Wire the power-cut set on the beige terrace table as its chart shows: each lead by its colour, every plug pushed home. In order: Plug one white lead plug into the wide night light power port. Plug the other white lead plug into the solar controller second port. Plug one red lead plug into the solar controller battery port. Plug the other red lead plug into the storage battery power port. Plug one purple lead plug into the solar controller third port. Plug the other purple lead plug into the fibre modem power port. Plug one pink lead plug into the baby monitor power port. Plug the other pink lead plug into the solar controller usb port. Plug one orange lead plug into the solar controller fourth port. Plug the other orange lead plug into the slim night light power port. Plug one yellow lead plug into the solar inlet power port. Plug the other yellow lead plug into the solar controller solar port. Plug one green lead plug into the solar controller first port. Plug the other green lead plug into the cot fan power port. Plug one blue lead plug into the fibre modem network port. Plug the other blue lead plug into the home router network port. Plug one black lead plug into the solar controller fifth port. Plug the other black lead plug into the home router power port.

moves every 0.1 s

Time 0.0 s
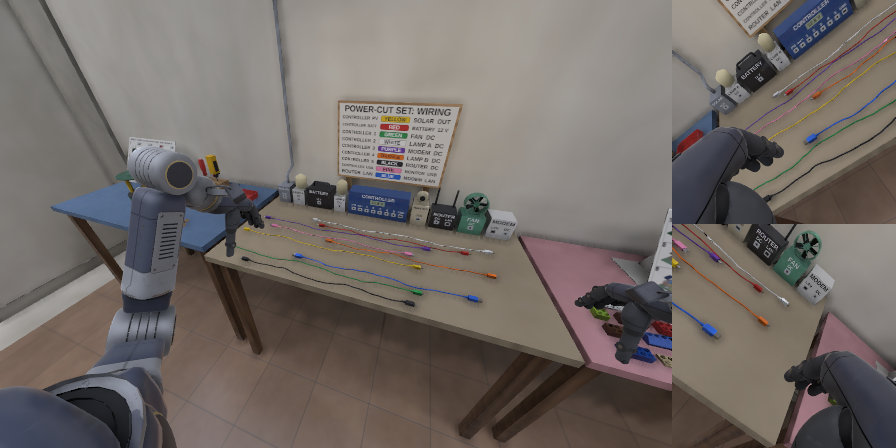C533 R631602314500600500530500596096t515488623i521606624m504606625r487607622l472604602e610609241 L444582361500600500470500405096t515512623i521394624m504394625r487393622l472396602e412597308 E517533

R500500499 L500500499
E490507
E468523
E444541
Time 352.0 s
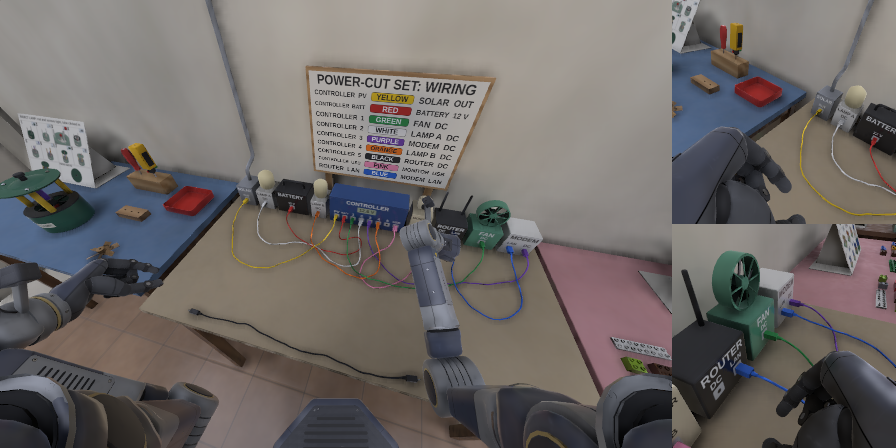C546 R579641364507583556599501486011t515528624i515565626m506543574r490540566l479540559e555630269 L404602312557570544562500421011t515472625i515435626m506457574r490460566l478461560e431631257 E500546

R453493477500487500500
R453495477500487500500
R454496478500486500500
R454497478500486500500
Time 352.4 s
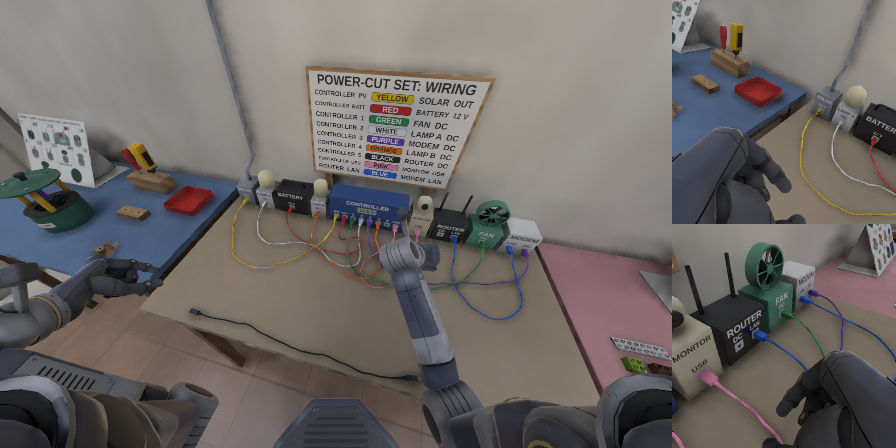C546 R559639354496583556600501506011t515528624i515565626m506543574r490540566l479540560e553633258 L404602312557570544562500421011t515472625i515435626m506457574r490460566l478461560e431631258 E500546

R453497478500486500500
R453498478500486500500
R453499479500486501500
R453500479500486501500
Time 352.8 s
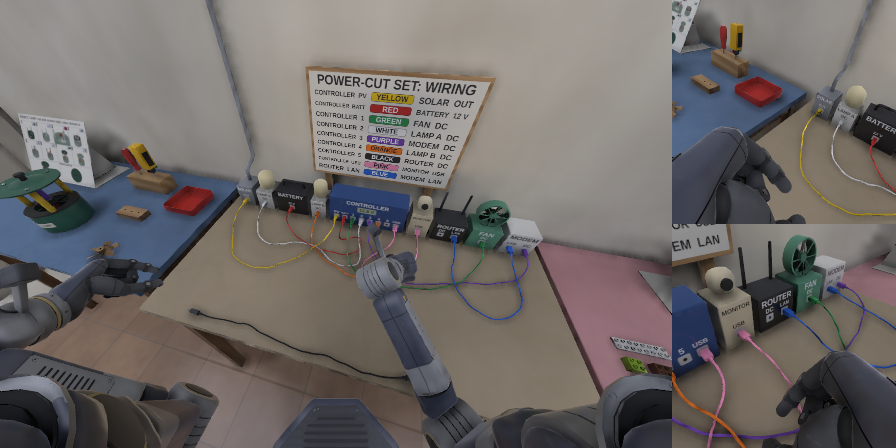C546 R537638345484583554596501527011t515528624i515565626m506543574r490540566l479540560e552634251 L404602312557570544562500421011t515472625i515435626m506457574r490460566l478461560e431631258 E500546

R454500479500485500500
R454500479500485500500
R453501479500485500500
R453502480500485501500
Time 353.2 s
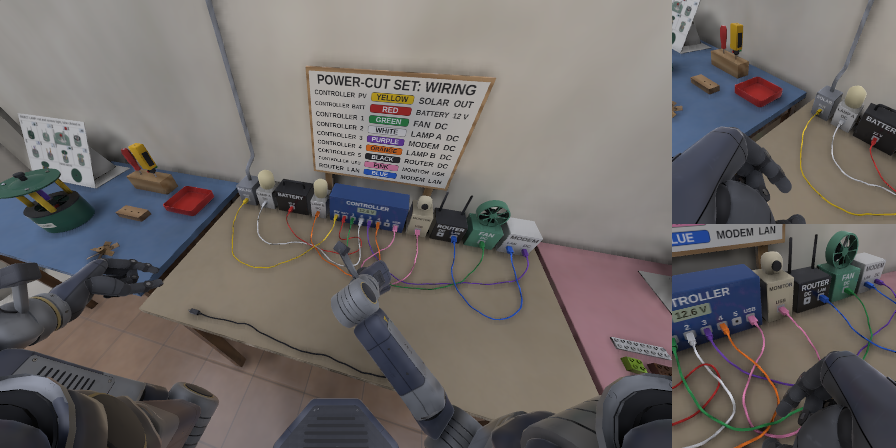C546 R516638336473583550588500547011t515528624i515565626m506543574r490540566l479540560e553635247 L404602312557570544562500421011t515472625i515435626m506457574r490460566l478461560e431631258 E500546

R453503480500484501500
R453503480500484500500
R453504480500484500500
R454505481501483501500
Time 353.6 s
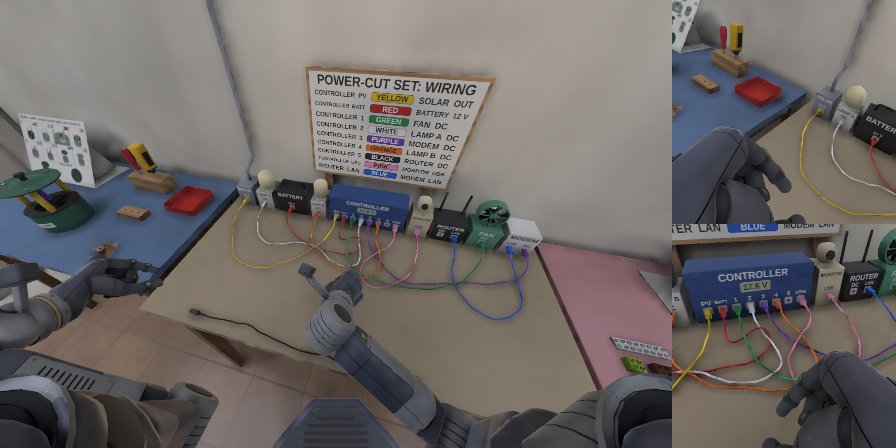C546 R495640327462582542574500567011t515528624i515565626m506543574r490540566l479540560e552635248 L404602312557570544562500421011t515472625i515435626m506457574r490460566l478461560e431631258 E500546

R456506482501483501500
R461506483500485500500
R469506487500487500500
R479507491500490501500
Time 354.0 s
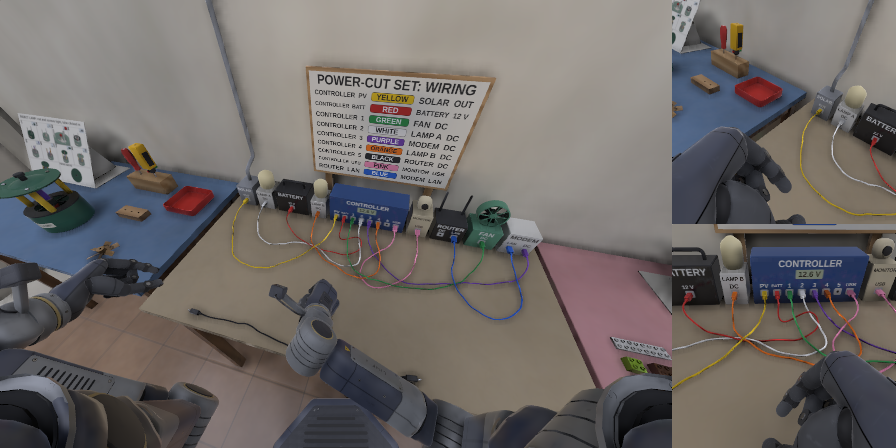C546 R479643321454582533558500581011t515528624i515565626m506543574r490540566l479540560e551634250 L404602312557570544562500421011t515472625i515435626m506457574r490460566l478461560e431631258 E500546

R486507494500494501500
R492506496500497500500
hold
R500500499
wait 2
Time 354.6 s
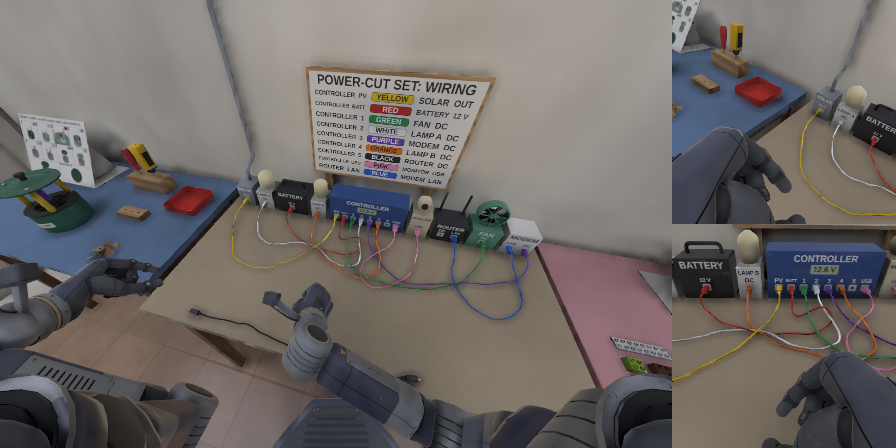C546 R476645320452582531555500584011t515528624i515565626m506543574r490540566l479540560e551634250 L404602312557570544562500421011t515472625i515435626m506457574r490460566l478461560e431631258 E500546

B501504503
B503514512
B505528524
B507541534
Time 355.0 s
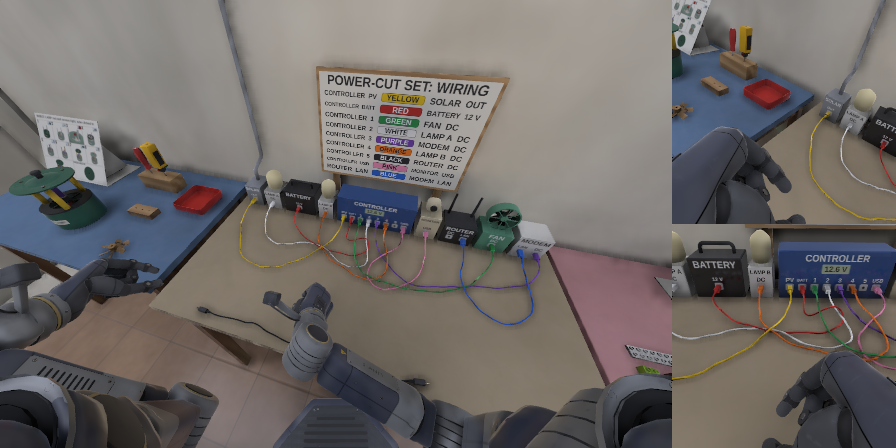C546 R475645320452582531555501584011t515528624i515565626m506543574r490540566l479540560e549634250 L404601312556570544562500421011t515472625i515435626m506457574r490460566l478461560e429632258 E500546

B509550541
B510554545
B509555546
B508551544
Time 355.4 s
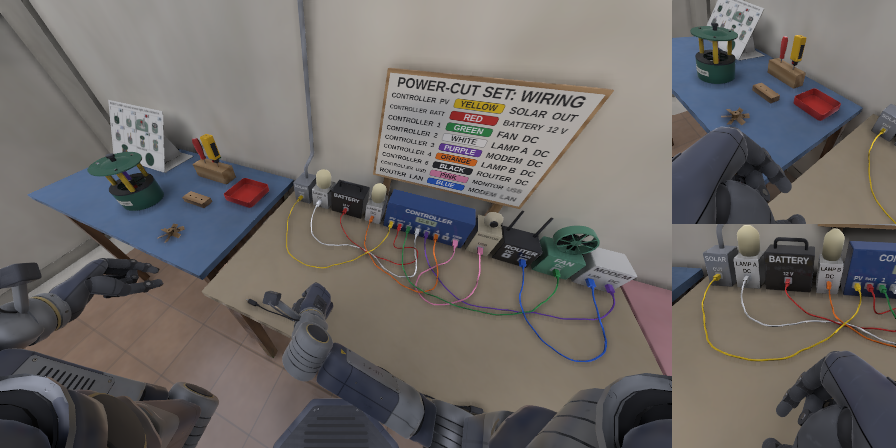C546 R476645320452582531555500584011t515528624i515565626m506543574r490540566l479540560e551634250 L404602312557570544562500421011t515472625i515435626m506457574r490460566l478461560e431631257 E500546

B507544538
B506533529
B504521517
hold
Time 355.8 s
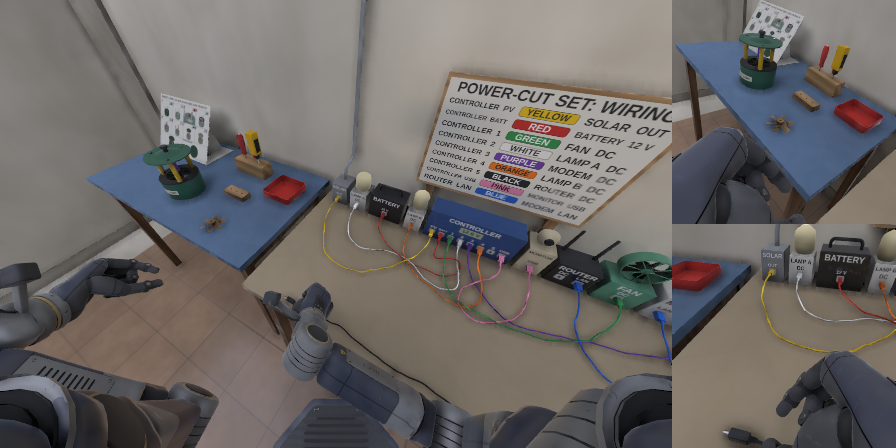C546 R476645319453582531555500584011t515528624i515565626m506543574r490540566l479540560e552634250 L405602312557569544562499421011t515472625i515435626m506457574r490460566l478461560e431631257 E500546

hold
hold
hold
hold
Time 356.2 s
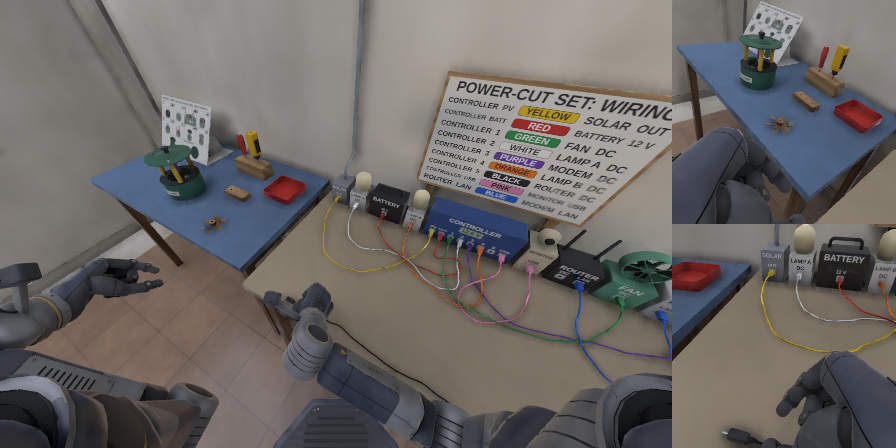C546 R476645320452582531555500583011t515528624i515565626m506543574r490540566l479540560e550634250 L404601312556570544562500421011t515472625i515435626m506457574r490460566l478461560e430631258 E500546

hold
hold
hold
R497506503i500498499
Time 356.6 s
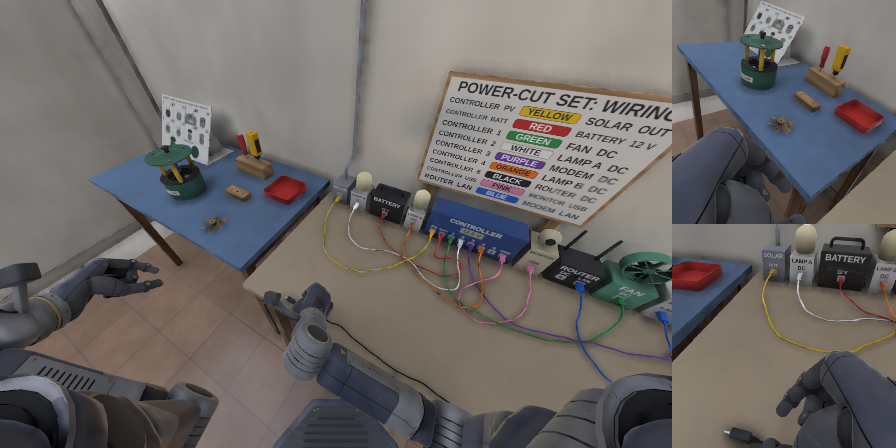C546 R476645320452582531555500584011t515528624i515565626m506543574r490540566l479540560e551634250 L404602312557570544562500421011t515472625i515435626m506457574r490460566l478461560e431631258 E500546

R491513508t500505499i501493498m500500499r500500499l500500499
R487519511500499500500t500502500i500499500m500500501r500500501l500499500
R486522513t500505499i500496499m500500499r500500499
R488522511500499500500t500509498i501491498m500500497r500500497l500500498
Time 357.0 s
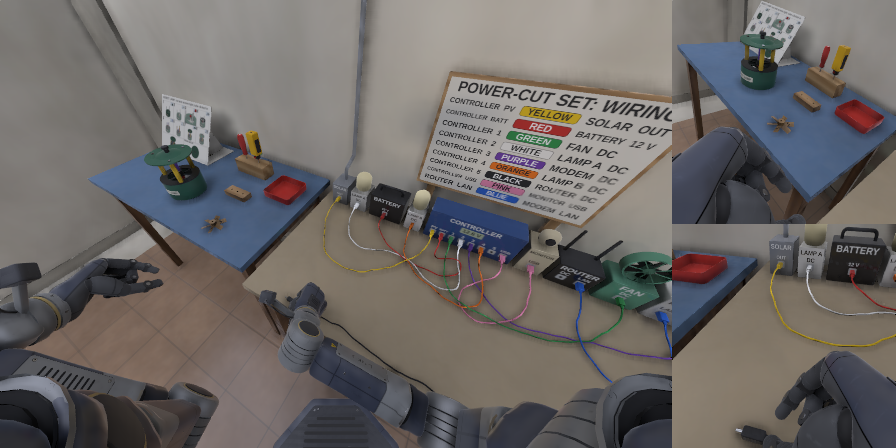C546 R471653324452582531554500584007t516531624i516562625m506543574r490540566l478539559e549634254 L404602312557570544562500421011t515472625i515435626m506457574r490460566l478461560e431631258 E500546

R491520509t499499501i499502501m500501500r500500501l501500500
R494517505i499505501r500500501
R496513503m500500502
R499511501
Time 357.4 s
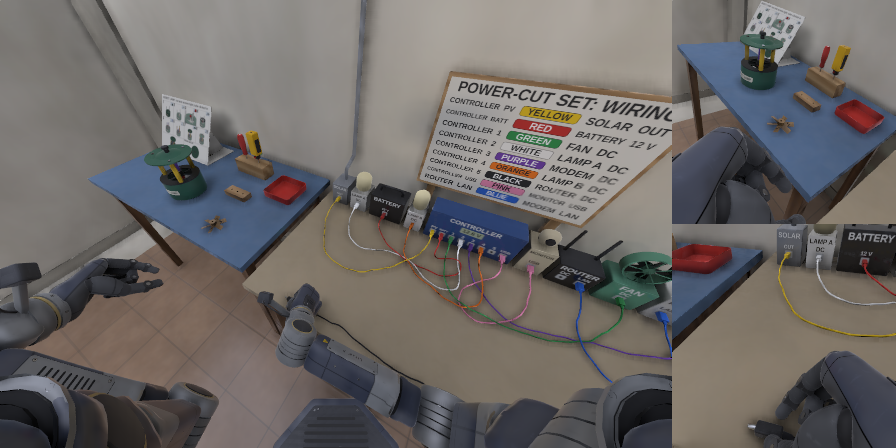C546 R467661327452582530554500584008t515531625i515563625m506544574r490540566l479539559e547633256 L404602312557570544562500421011t515472625i515435626m506457574r490460566l478461560e431631258 E500546

R500508500
R501505499
hold
Rt500499500
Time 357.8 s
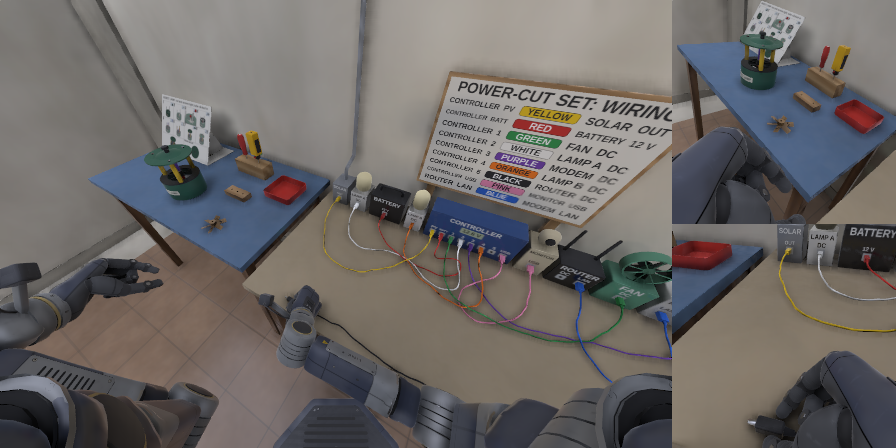C546 R467663328452582531554500584008t516530625i515564625m506544574r490540566l479539559e548633256 L404602312557570544562500421011t515472625i515435626m506457574r490460566l478461560e431631258 E500546

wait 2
Rt499505500i500496501
hold
Rt499506500i500495500
Rt500506500i501492500
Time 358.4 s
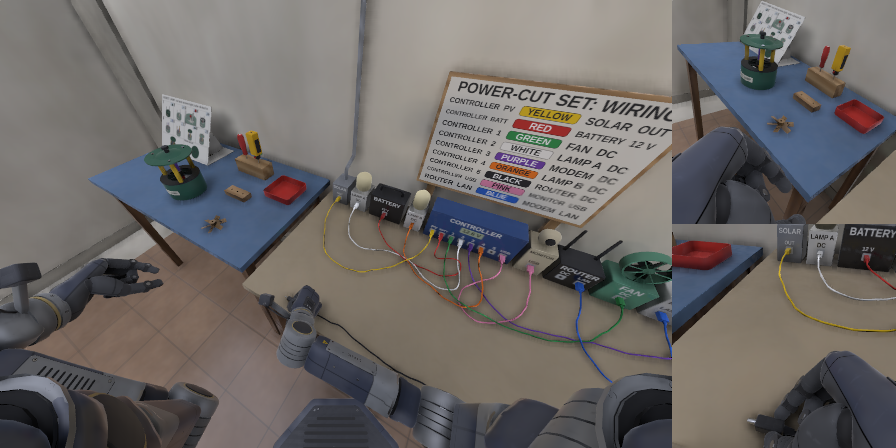C546 R467663328452582531554500584003t515534625i515560626m506543574r490540566l479539559e548633256 L404602312557570544562500421011t515472625i515435626m506457574r490460566l478461560e431631258 E500546

Rt500502500
Rt500508497i501491497
Rt501515494i503485493m500500497r500500497l500500498
Rt502522491i504480490l500500497
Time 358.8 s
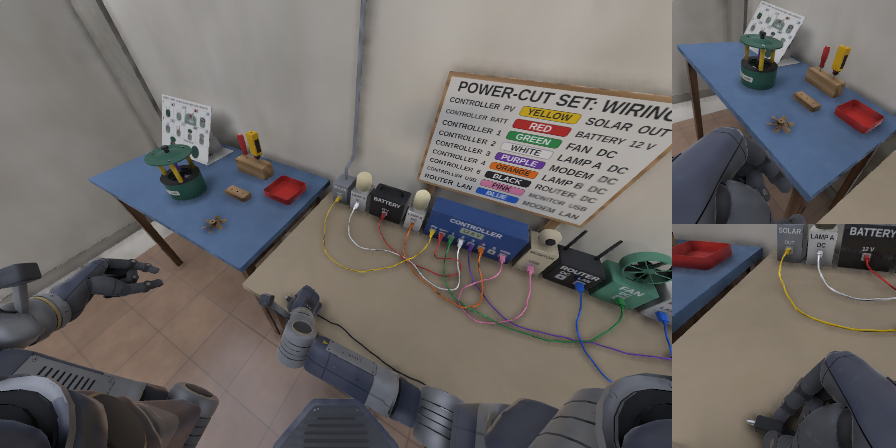C546 R467663327452582530554500584001t516535625i516558626m506544572r490540564l479539558e548633256 L404602312557570544562500421011t515472625i515435626m506457574r490460566l478461560e431631258 E500546

Rm500500497r500500497l501500497
Rt501518493i503483493m500500497r500500497l501501497
Rt500511496i501489496m500500497r500500497
R502495500t500509497i500491497m500500497l500500498
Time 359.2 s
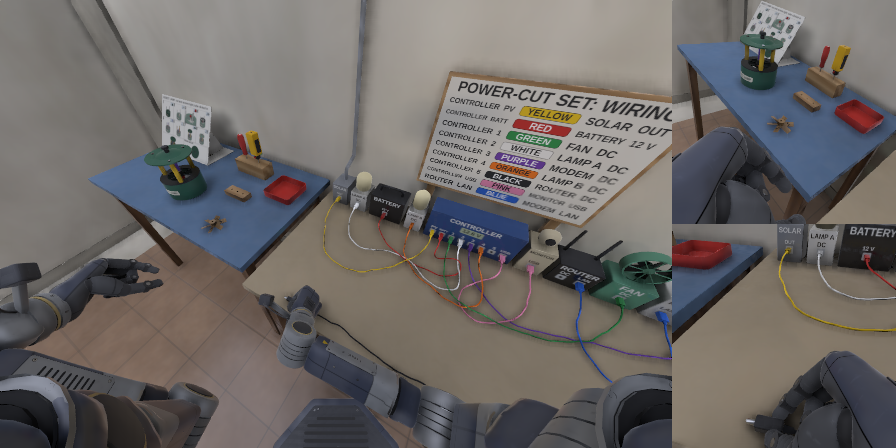C546 R467663327452582530554500584000t516536624i517558626m506544569r490540561l479540555e548633256 L404602312557570544562500421011t515472625i515435626m506457574r490460566l478461560e431631258 E500546

R505486499t500509498m500500497r500500497l500500498
R512477499501501501500m500500497l500500498
R522471499501502500500m500500497r500501497l500501498
R533469500500505500500m500500497
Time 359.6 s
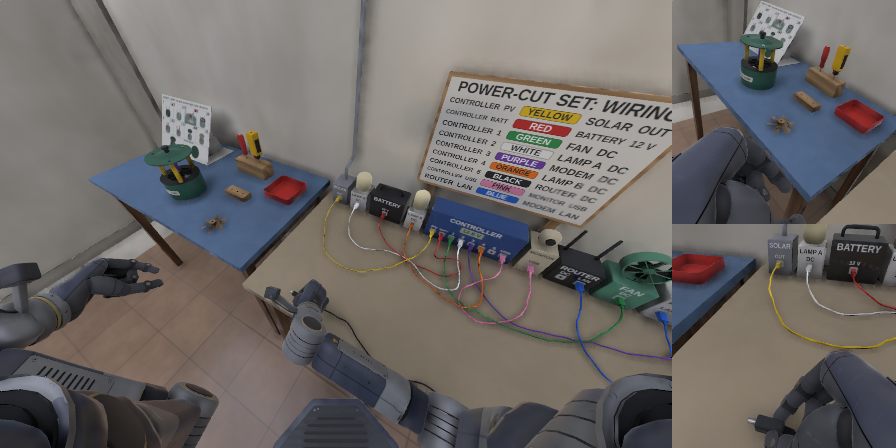C546 R475652327453582532556500583001t515535625i516558626m506544565r491540558l479540553e550634253 L404602312557570544562500421011t515472625i515435626m506457574r490460566l478461560e431631258 E500546

R542471501500508500500t501510497m500501498l500501499
R547476502500510500500t502512496i502489496m500501498r499501499l500501499
R549480502500511500500t502514496i502487496
R550482503500511500500t502515495i503485495r499501499l500501499
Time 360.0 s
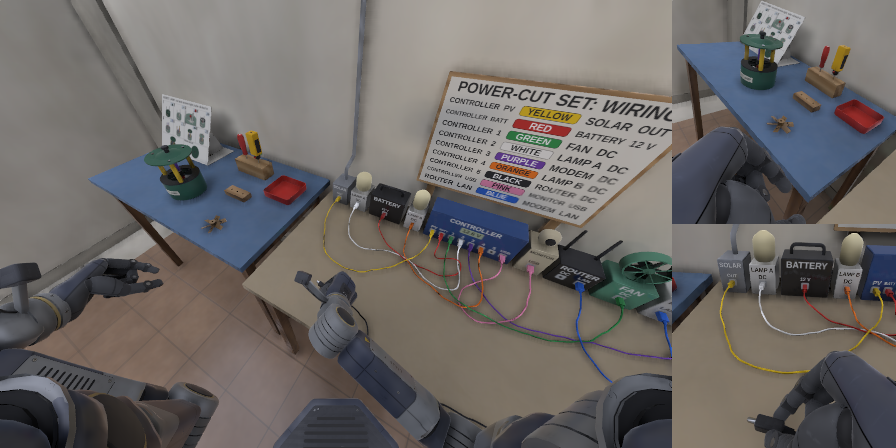C546 R495642329457582539567500574001t516536625i516559626m506545563r490541557l478541551e553635245 L404602312557570544562500421011t515472625i515435626m506457574r490460566l478461560e431631258 E500546

R551485504500511499500t502517494i503483494r500502499
R552488504500512499500t502518493i503481493
R552489504500512500500
R552490504500511500500t501512496i501487495
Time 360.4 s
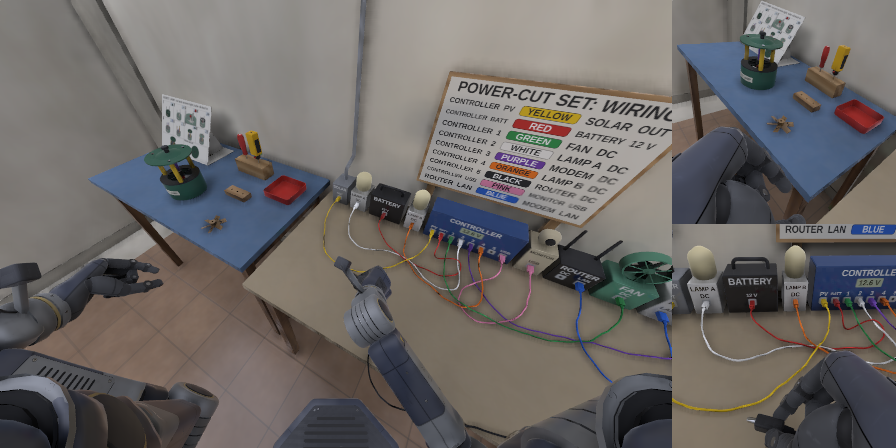C546 R518637331465582545579500561000t516536624i516559626m506545563r490543556l478542551e555635237 L404602312557570544562500421011t515472625i515435626m506457574r490460566l478461560e431631258 E500546

R552492505500512500500t501510497i501488496
R552493505500512499500t501509498i501490497
R552494506500513499500t501508497i501491497
R552495506501513500500
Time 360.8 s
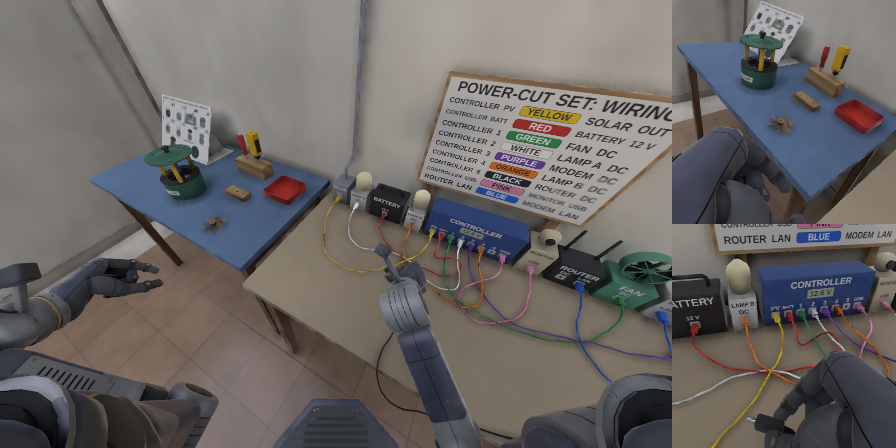C546 R541634333474582551589500545001t516535625i516559626m506545563r490543556l478542551e555634233 L404602312557570544562500421011t515472625i515435626m506457574r490460566l478461560e431631258 E500546

R552497506501513500500t501509497
R553498506500513500500m500500501
R552498507500514499500
R552499507500515499500
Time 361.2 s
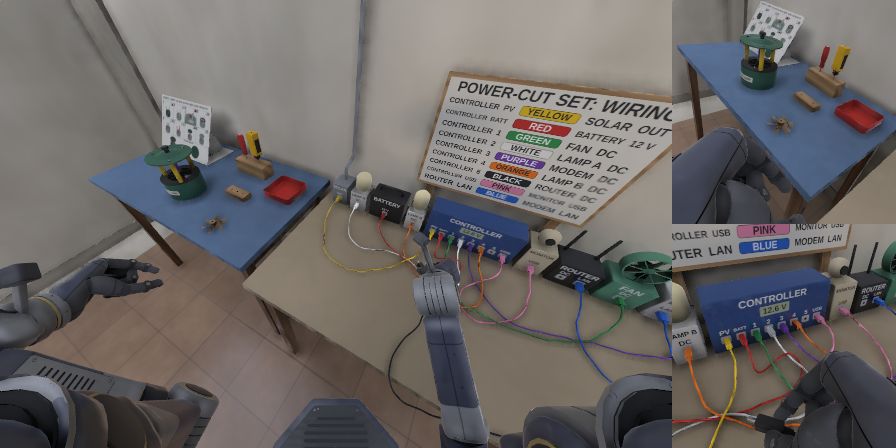C546 R565633337485582555596500527001t516535624i516559626m507545564r490543556l478542551e552634235 L404602312557570544562500421011t515472625i515435626m506457574r490460566l478461560e431631258 E500546

R552501507500515500500t501511497i502490497
R552502508500515500500t501510497
R552503509500515499500
R551504509500516499500t501511497i501488496m500500499
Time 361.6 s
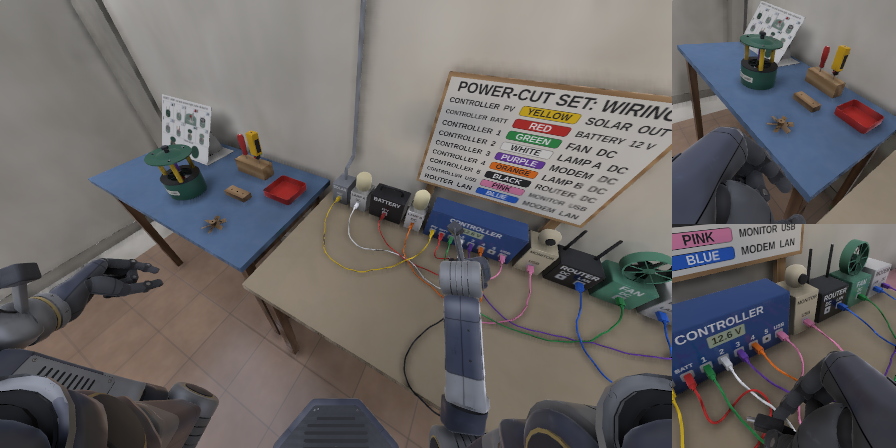C546 R588634341498582557600500504001t516536624i516559626m507545564r490543556l478542551e552635243 L404602312557570544562500421011t515472625i515435626m506457574r490460566l478461560e431631258 E500546

R551505510500517500500t501513496i501486495
R550507511500518500500t501515495i502485494
R549509511500519500500t502516494i503483494
R546511512500519499500t502518493i503482493
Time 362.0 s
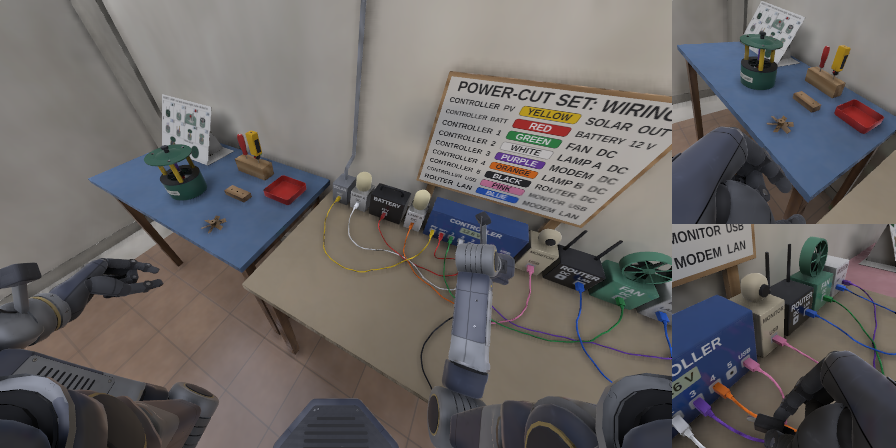C546 R610638345513583555597500477001t516536624i516558626m507545563r490543556l478542551e555633256 L404602312557570544562500421011t515472625i515435626m506457574r490460566l478461560e431631258 E500546

R543513513500519499500
R538515514500519500500
R534517515500518500500
R527519516500516499500
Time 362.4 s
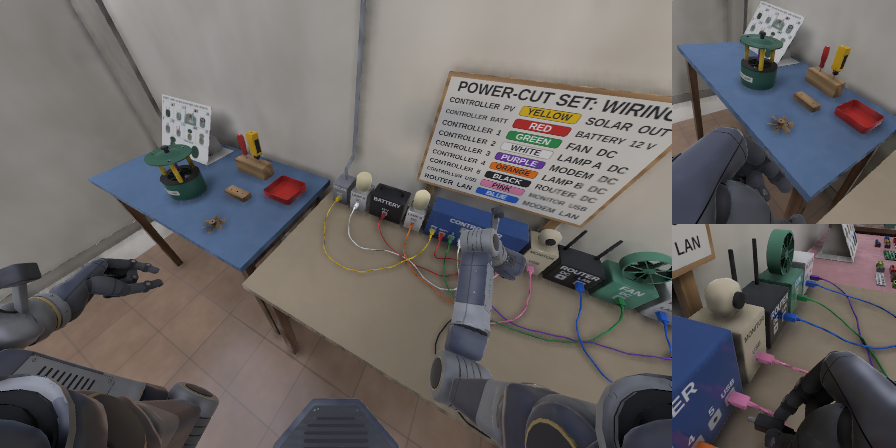C546 R627645352527583549588500452000t516536624i516558626m507545563r490543556l478542551e559629270 L404602312557570544562500421011t515472625i515435626m506457574r490460566l478461560e431631257 E500546

R518520516500513499500
R511519514500508500500
R505517512500503500500
R500514509
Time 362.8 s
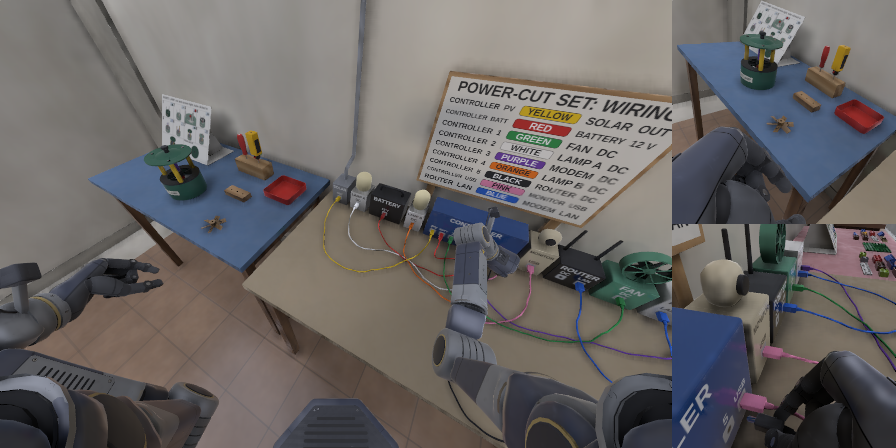C546 R632653358532583546582500443000t516536624i516558626m507545563r490543556l478542551e561625278 L404602312557570544562500421011t515472625i515435626m506457574r490460566l478461560e431631257 E500546

R498510507t501514495i503484494
R498506505t501509497i502489496
Rt500508498i501491497
hold
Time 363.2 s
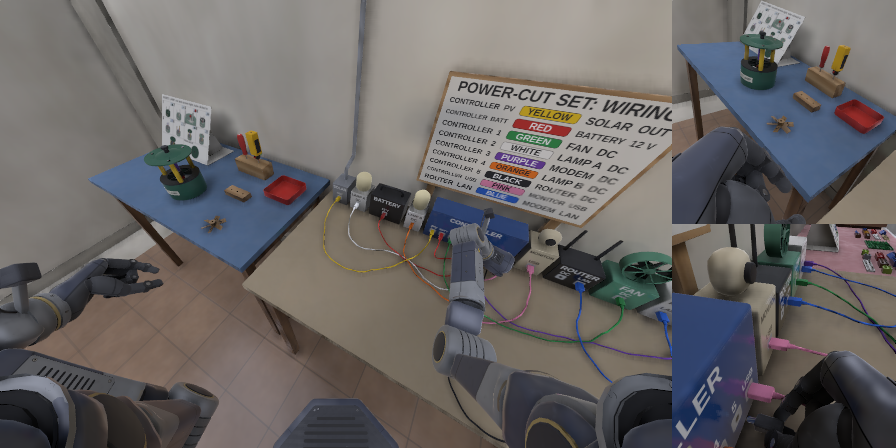C546 R631656360532583546582499443001t516535624i516558626m507545563r490543556l478542551e562624280 L404602312557570544562500421011t515472625i515435626m506457574r490460566l478461560e431631257 E500546

hold
Rt501509497m500500501
R501500500499499501500
R503499503498498502500
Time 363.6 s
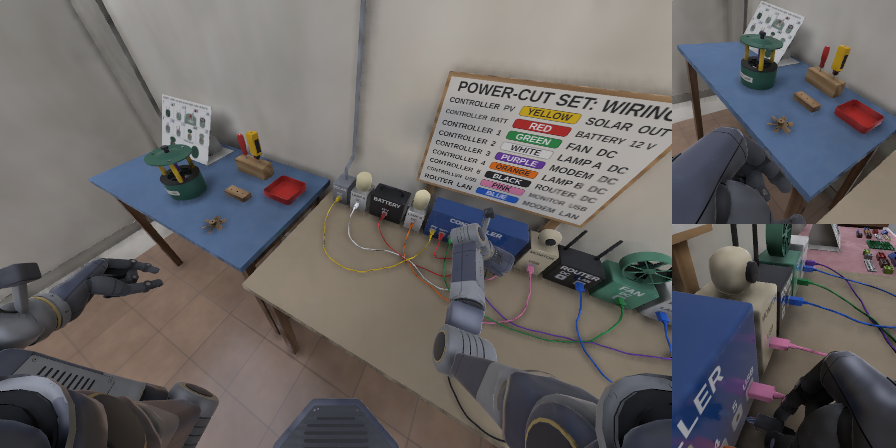C546 R631656360531584545583500444001t516535624i516558626m507545564r490543556l478542551e562624280 L404602312557570544562500421011t515472625i515435626m506457574r490460566l478461560e431631257 E500546

R504499505497498503500
R503500504
R503499503
R502499503
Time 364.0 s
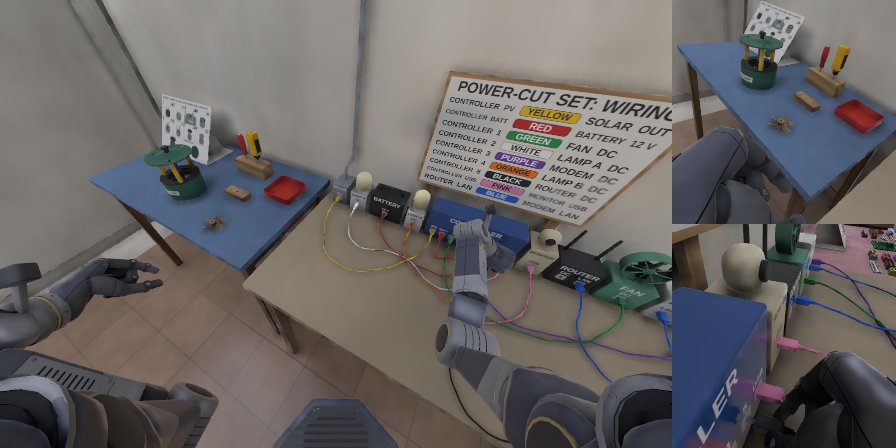C546 R633656362528585544584500445001t515535624i516558626m507545564r490543556l478542551e563621283 L404602312557570544562500421011t515472625i515435626m506457574r490460566l478461560e431631257 E500546

R502499502
hold
Rt502511497i502490497
Rt502512496i502488496m500500499
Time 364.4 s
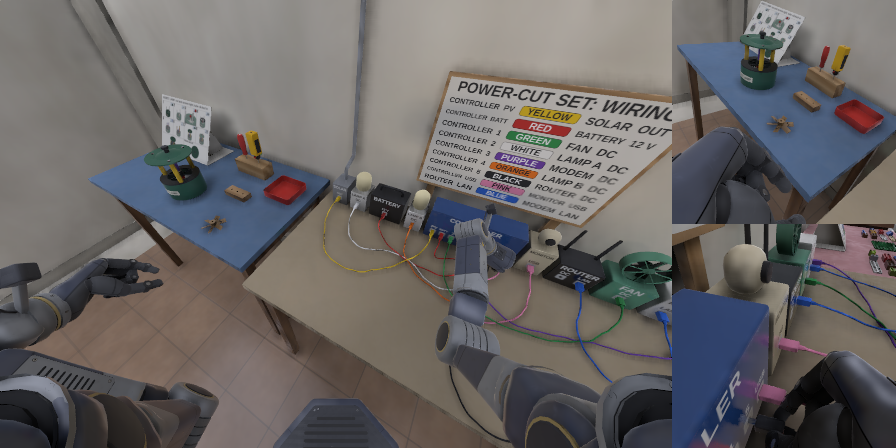C546 R633656362528585544584500445001t515535624i516559626m507545564r490543556l478542551e564621284 L404602312557570544562500421011t515472625i515435626m506457574r490460566l478461560e431631258 E500546

Rt502514496i502486496
R500500501500501500500t503521493i503479492
R501500503500502500500t504527489i505473488
R501500504501504500500i506473487
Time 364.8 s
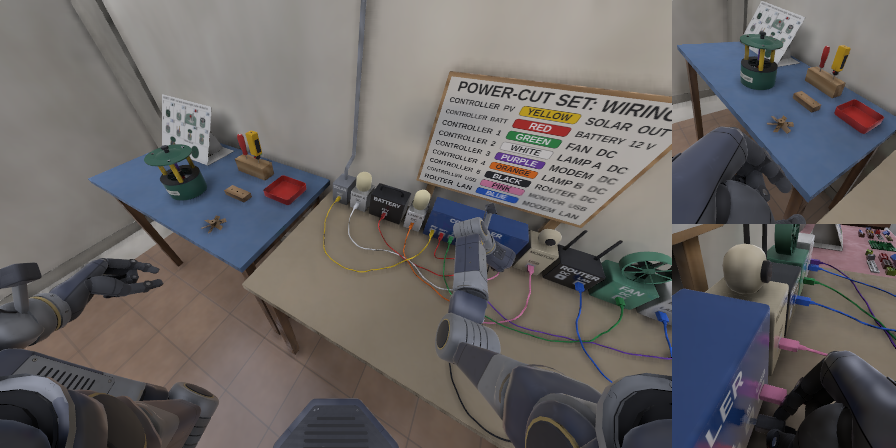C546 R633656363529585543582500443000t514537624i516558626m507545563r490543556l478542551e564620285 L404602312557570544562500421011t515472625i515435626m506457574r490460566l478461560e431631258 E500546

R501500505501505500500i506472487
R502499507500505499500t506527489
R502499507500505499500
R502499508501504500500
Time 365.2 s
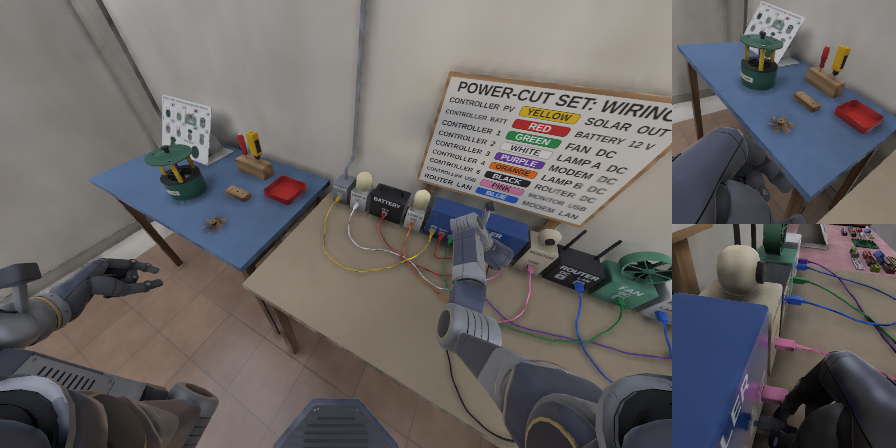C546 R634656364533585540577500437000t512537624i516559626m507545563r490543556l478542551e565617289 L404602312557570544562500421011t515472625i515435626m506457574r490460566l478461560e431631258 E500546

R502499508501504500500
R502500506
Rt509526489
R502500504501500500500
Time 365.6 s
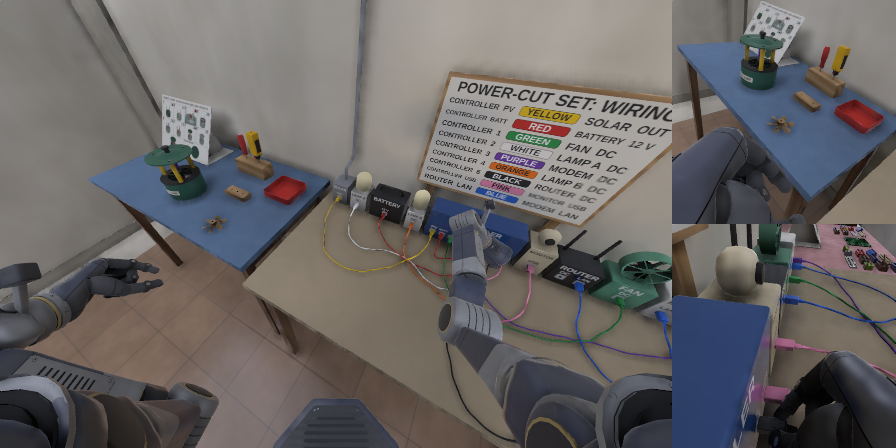C545 R634656365534585539575500434000t513538624i516559626m507545563r490543556l478542551e565615291 L404602312557570544562500421011t515472625i515435626m506457574r490460566l478461560e431632258 E500546

hold
hold
R501501502501496500500
R501501499501492500500
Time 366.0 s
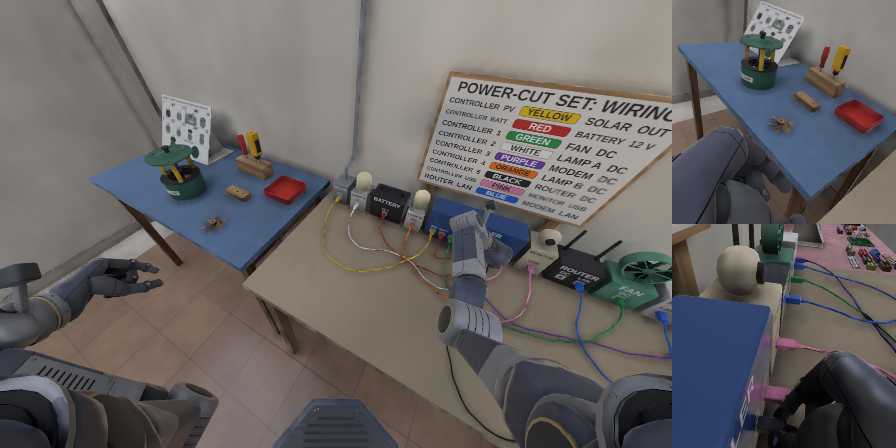C546 R634656365533585541577500437000t514537624i516559626m507545563r490543556l478542551e565616291 L404602312557570544562500421011t515472625i515435626m506457574r490460566l478461560e431631258 E500546

R501501497500490500500
R500500495500491500500
R500500496501494500500
hold
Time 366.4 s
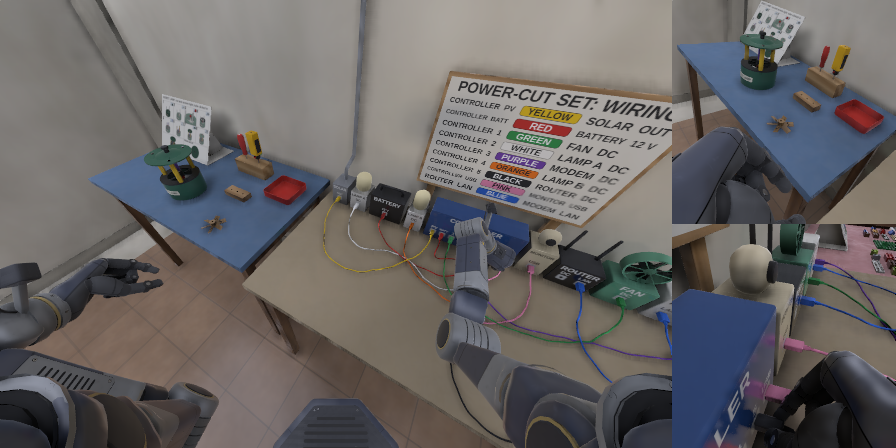C546 R633656364528585544584500445000t517537625i516558626m507545563r490543556l478542551e564620284 L404602312557570544562500421011t515472625i515435626m506457574r490460566l478461560e430631257 E500546

hold
hold
hold
Rt502514495i502485495 L505503500500501500500t500498500i500502500
R499498497t499500500i500500501 L511507500500502500500
